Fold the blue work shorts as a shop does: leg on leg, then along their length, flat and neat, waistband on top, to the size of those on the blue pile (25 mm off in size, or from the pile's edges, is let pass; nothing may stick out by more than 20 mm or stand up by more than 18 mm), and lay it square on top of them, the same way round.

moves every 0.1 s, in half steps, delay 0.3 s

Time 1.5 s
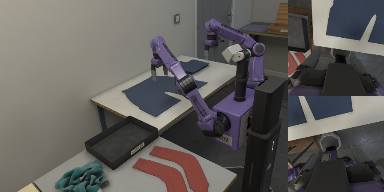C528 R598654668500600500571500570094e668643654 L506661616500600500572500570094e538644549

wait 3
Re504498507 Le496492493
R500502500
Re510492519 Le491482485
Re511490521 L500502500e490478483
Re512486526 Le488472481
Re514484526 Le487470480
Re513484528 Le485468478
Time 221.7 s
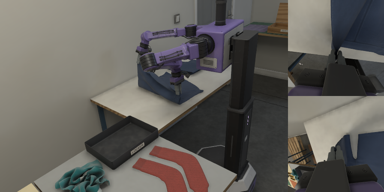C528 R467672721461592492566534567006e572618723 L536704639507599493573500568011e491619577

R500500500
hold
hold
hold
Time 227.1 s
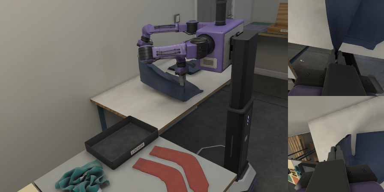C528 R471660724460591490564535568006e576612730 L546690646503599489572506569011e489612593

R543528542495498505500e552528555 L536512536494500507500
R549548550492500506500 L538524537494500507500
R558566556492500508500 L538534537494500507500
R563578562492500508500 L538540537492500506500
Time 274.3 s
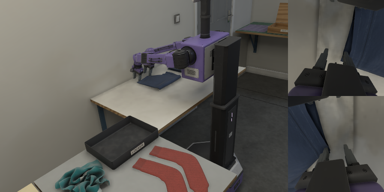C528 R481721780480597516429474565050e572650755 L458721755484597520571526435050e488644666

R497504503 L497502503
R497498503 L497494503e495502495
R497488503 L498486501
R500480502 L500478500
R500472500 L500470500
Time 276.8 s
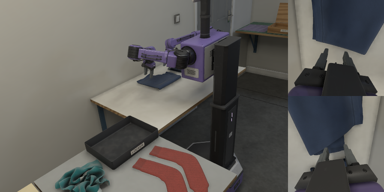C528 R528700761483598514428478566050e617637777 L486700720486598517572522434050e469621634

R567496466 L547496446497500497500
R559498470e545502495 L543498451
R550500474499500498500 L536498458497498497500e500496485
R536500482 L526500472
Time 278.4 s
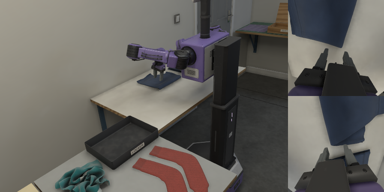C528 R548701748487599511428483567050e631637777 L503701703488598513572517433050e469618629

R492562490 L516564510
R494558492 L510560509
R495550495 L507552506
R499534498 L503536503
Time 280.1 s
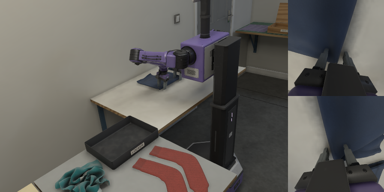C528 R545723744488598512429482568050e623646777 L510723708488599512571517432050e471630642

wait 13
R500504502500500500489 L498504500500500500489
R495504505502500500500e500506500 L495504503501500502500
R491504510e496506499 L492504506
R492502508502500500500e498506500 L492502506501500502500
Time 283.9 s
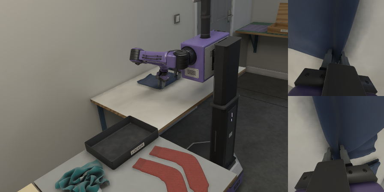C528 R543723746482597518430475567028e623647776 L508723709482597518570526433028e471629643

hold
hold
L494506507
hold
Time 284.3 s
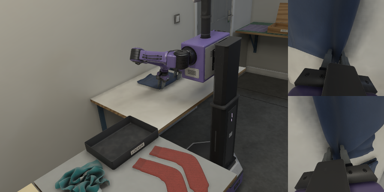C528 R543723747479596521431470566028e624647776 L507723710479595521569530434028e471629643

R491506510505502503492 L492506508505500503492
R491504512512502509500 L489504510510500509500
R489504512515502512492 L489504512515500514492e498508500
R492502508515500514500e507512498 L492502508515500514500
R495502505510500511493 L497502505512500509492
hold
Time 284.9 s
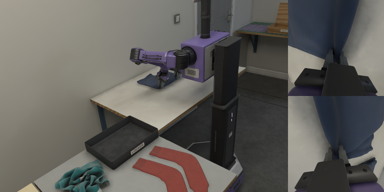C528 R542723748477594524432467565017e624647776 L507723710476594523568533435018e471629643

L497502503503500503494
hold
R497504503502502500493
hold
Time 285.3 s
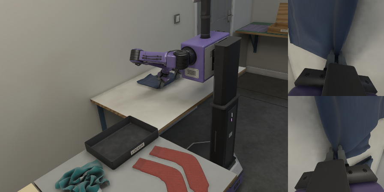C528 R542723748472592528433460563016e625649776 L506723711472591529567540437013e471631643

L498504501498502500495
R497504503500500500500
hold
hold
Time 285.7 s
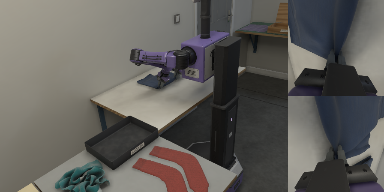C528 R542723748472591529434460563015e625649776 L506723711471591529566541437012e471631643

hold
R495490505 L495490503
R494476507 L494476507
R491458510 L491460510
R489448510500500500494 L489450512
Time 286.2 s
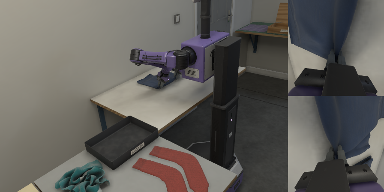C528 R542723748472592529434460563015e625649776 L506723711471591529566541437012e471631643

R486440513500500500495 L486440515500500500490
R483434516e501472504 L481436518
R480434522499500498500e499472504 L478434521499500498500
R478436523e495476503 L475436525e500470485
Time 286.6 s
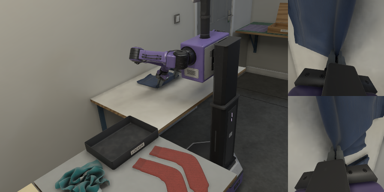C528 R541718749472592529434460563008e625646777 L505718712472591529566541437011e471627642

R472442528 L475440527497500497500e499476487
R473448526499500498500 L475446527
R473454526 L475454527499498498500
R478462523497500497500 L478462523
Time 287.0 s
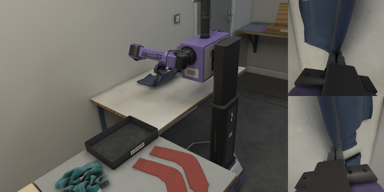C528 R538708752472592528433461563008e625642777 L502708715472592528566540436010e471621640

R483474516 L483476516
L492486508500500500500
hold
R500498502
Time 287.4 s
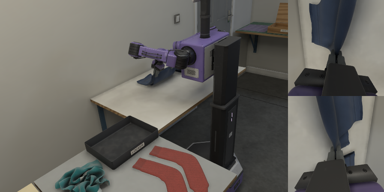C528 R534700756473592527433462563008e623638778 L498700720473592527567538436010e471618639

hold
hold
hold
hold
R502500500
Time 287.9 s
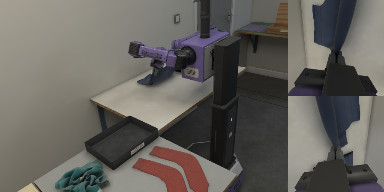C528 R532699758474593526433463564008e623637778 L497699721473593527567538436010e471617639

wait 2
R506514493 L506512493
R511526488 L511526488
R519542482 L517542482
R524550477e509526498 L522550479e497526505
R527556474e507532496 L525554475
R525556473 L525556473
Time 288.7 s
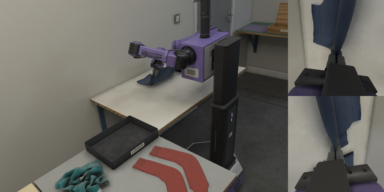C528 R533700757474593526433463564008e623638778 L498700720473593527567538436010e471618639

R522552477 L523552475
R520546478 L520546478
R514530485 L514530485
R508516492
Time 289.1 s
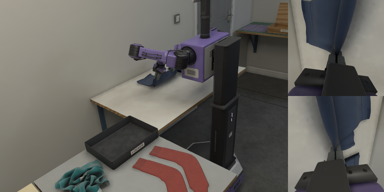C528 R537708753474593527433463564008e624642777 L501708716473592527567538436010e471622640

L503506497
hold
hold
hold
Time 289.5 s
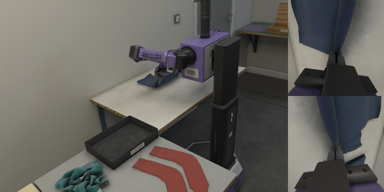C528 R539714751474593526433463564008e625644777 L504714714473593527567538436010e471624641

R500500500500500500537
hold
hold
hold
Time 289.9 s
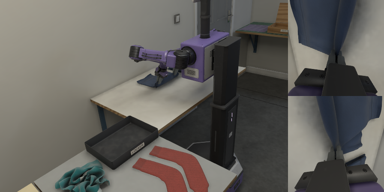C528 R540714751474593526433463564008e625644777 L504714714473593527567538436010e471624641

R500504502
R498514501
R497524503
R495530505
R495526505
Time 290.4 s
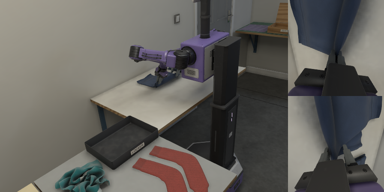C528 R539715751474593526433463564045e625644777 L504714714473593527567538436010e471624641

R497518503
hold
hold
hold
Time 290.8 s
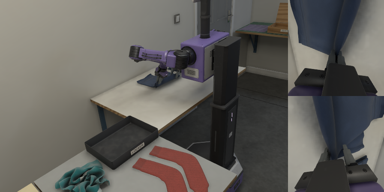C528 R539719751474593526432463564045e624646777 L504714714473593527567538436010e471624641

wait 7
R498504501
R497508503
hold
R498506501
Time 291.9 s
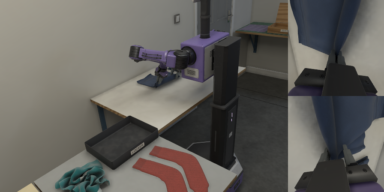C528 R539720752474593526433463564045e624646777 L504714714473593527567538436010e471624641

hold
hold
hold
R500500500500500500492
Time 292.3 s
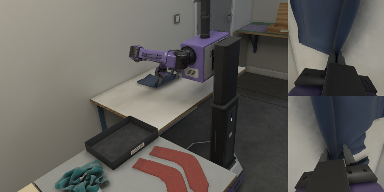C528 R538721752474593526433463564045e623647777 L504714714473593527567538436010e471624641

hold
R500500500500500500492
hold
R498500500500500500492
hold
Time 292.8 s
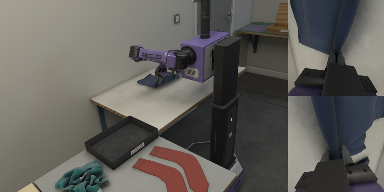C528 R538721752474593526433463564037e623647777 L504714714473593527567538436010e471624641

R498500500502500500492
hold
R500500500500500500492
hold
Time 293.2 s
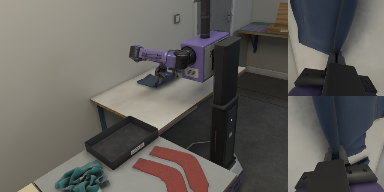C528 R538721752474593526432463564022e623647777 L504714714473593527567538436010e471624641

hold
hold
R500502502500500500494
hold
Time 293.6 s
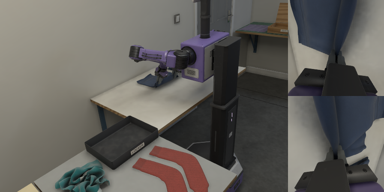C528 R538721752474593526432463564015e623647777 L504714714473593527567538436010e471624641

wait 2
L498500500498500500536
hold
R500500500
L500500500
L500506500
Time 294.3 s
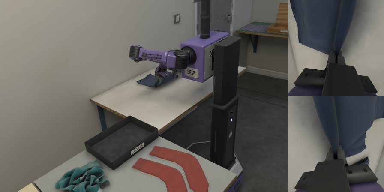C528 R538721752474593526432463564015e623647777 L504714714473593527567538436013e471624641

L500516502
L497524503
L497530505e499526504
L495528505e498522501
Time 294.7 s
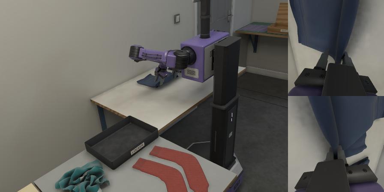C528 R538721752474593526432463564015e623647777 L504714714473593526567537436046e471624641

L495524505
L495516505
hold
hold
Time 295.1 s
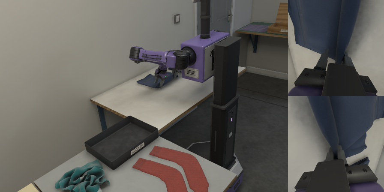C528 R538721752474593526432463564015e623647777 L503719714474593526567537436046e471627642

hold
L500500500
hold
hold
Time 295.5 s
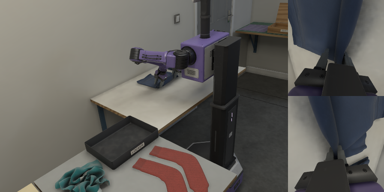C528 R538721752474593526432463564015e623647777 L503721715474593526567537436046e471629643

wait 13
L500500500502500500492
hold
L500500500500500500492
hold
L500500500500500500492
hold
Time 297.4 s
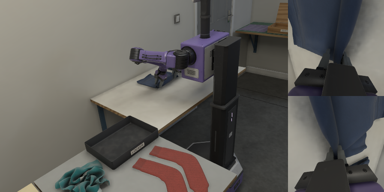C528 R538721752474593526432463564015e623647777 L503721715473593527567538436038e471629643

L500500500500500500492
hold
L500500502500500500492
hold
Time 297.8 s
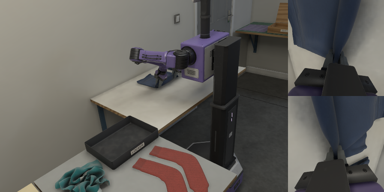C528 R538721752474593526432463564015e623647777 L503721715474593527567537436022e471629643

hold
hold
L498502500500500500494
hold
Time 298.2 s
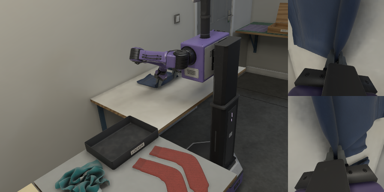C528 R538721752474593526432463564015e623647777 L503720715474593527567537436015e471628643

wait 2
R497490505 L495490505
R492480508 L492480508
R486466515e503490503 L486466515
R483460518 L483460518
R482454520 L478452521
R480448522 L478450521
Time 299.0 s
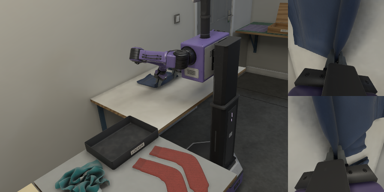C528 R538720752474593526432463564014e623646777 L502719715474593527567537436015e471628643

R478446523 L478448523e499478489
R476446523 L478446523
R478448523 L476448523
R478452523 L478452523500500500492
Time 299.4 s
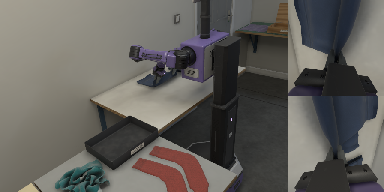C528 R535713755474593526432463564014e623643777 L499713718474593527567537436014e471624642

R480458522 L480458520
R483464518e496490501 L483464516
R489476512 L489474512
hold
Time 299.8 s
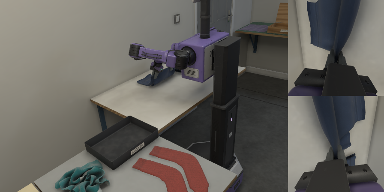C528 R531705759474593526432463564014e622640778 L496705722474593526567537436013e472620640

L498494501500500500496
hold
hold
hold
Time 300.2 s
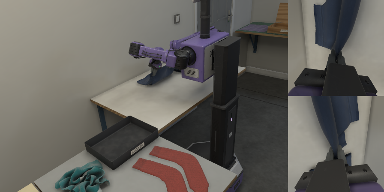C528 R529700761474593526432463564014e621638778 L493700724474593526567537436010e472618640

hold
R496490507 L495490505
R490478514501500502500 L489478512502500500500
R482466520 L481464518e500496498
R480458522 L478458521501500502500
R478452523 L476452523
R475446527502500500500 L475448527501500502500
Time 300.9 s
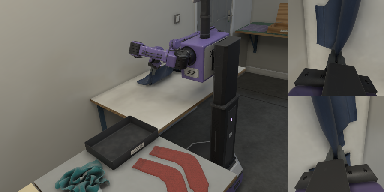C528 R528698762474593527433463564014e620638778 L492698725474593527567537436010e472618640

R474440528e485482500 L473442526
R475436527503500503500 L473436526503500503500
R475432527 L475432525
R475430525 L476430523503500503500e505480497
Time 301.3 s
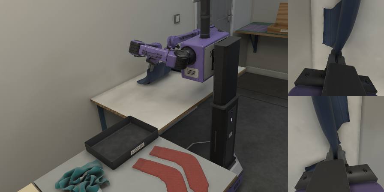C528 R524691766473592527433462563014e619635778 L489691729473592527567538436010e472616640

R478428521503502503500 L478428521503500503500
R480426520503500503500 L480428520503500503500
R483424518503500505500e488478497 L481426518503500503500
R483424518503500503500 L483424518503500503500
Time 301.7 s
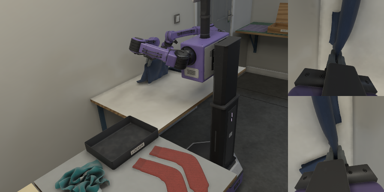C528 R521682770472592528433460563014e617631778 L485682733472592528567540437010e474612640

R485426517503500503500 L483426516503500503500
R486428515505500503500 L486428515503500505500e509478498
R488430514 L486430513505500505500
R489432512503500505500 L489432512
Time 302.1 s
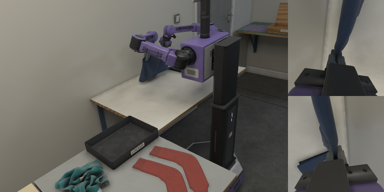C528 R517669773471591530434458563014e615627777 L482669736471591530566542438010e475608640

R491436510503500505500 L492436508505500503500
R494440509 L492440506
R495448505503500503500e495484497 L495446505503500503500
R497456505503500503500 L495454503
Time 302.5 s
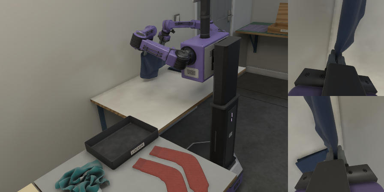C528 R515660775469590531435456562014e613623776 L480659738469590531565544438010e476605640

R497470503 L498470501
hold
R500492500 L500494500
L500496500502500500500
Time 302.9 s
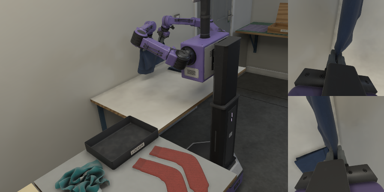C528 R514650776467589533435454561014e612619776 L479650739467589533564546439010e478601639

hold
hold
hold
hold
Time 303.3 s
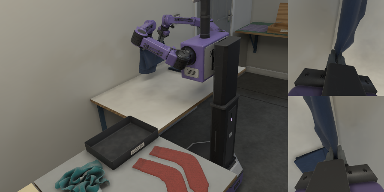C528 R514649776467588533436453561014e612619776 L479649740467589533564546439010e478600639

hold
hold
hold
hold
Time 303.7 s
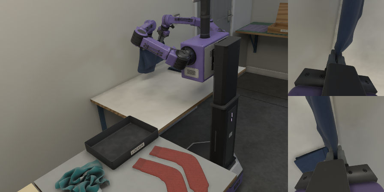C528 R514649776467588533436453561014e612619776 L479649740467588533564547439010e478600639

hold
B500500498
B500500489
B500500474
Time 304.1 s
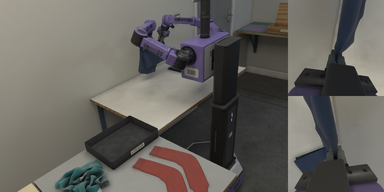C528 R514649776467588533436453561014e612619776 L479649740467588533564547439010e478600639

R503498503 B500500457
R507498504 L505498503 B500500444
B500500433
R506498501500502500500 L504498501500502502500 B500500427
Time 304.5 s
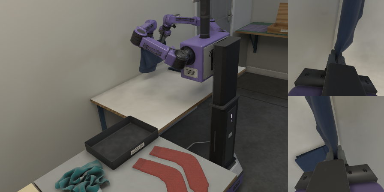C528 R519649779469588535438453563014e616619775 L482649744469588535562547437010e478600643

R504498499 L502498499 B500500425
B500500428
B500500434
B500500444
